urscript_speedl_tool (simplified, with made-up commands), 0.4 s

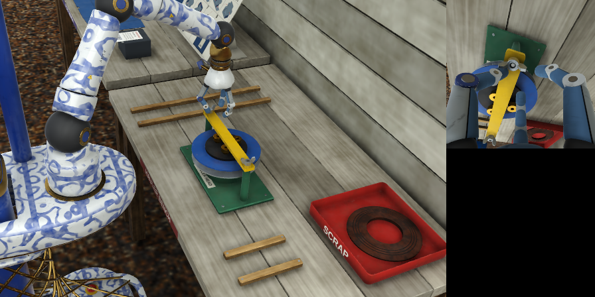R 36 896 1380, 0 100 0, 98 0 21, 49, tips 0 -30 146, 29 17 146, -29 17 146. Base. Camera 1063, 4 61 79, 100 -6 0

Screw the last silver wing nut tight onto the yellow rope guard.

speedl(in_tool([0.081, 0.002, 0.001, 0.01, 0.00, -0.41]), a=5)
rq_move(161)
set_thumb([0.000, -0.006, -0.001])
set_index([0.000, 0.000, 0.000])
set_middle([0.000, 0.000, 0.000])
set_base([0.000, 0.000, 0.000])
